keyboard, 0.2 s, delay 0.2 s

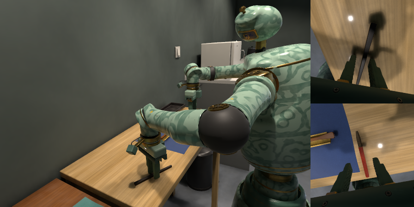R 182 355 976, -1 100 0, 52 1 86, 45. L -33 431 568, 0 100 0, -56 0 83, 27. Base. Camera 448, -2 30 96, 100 6 0

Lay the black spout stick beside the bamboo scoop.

L> x27
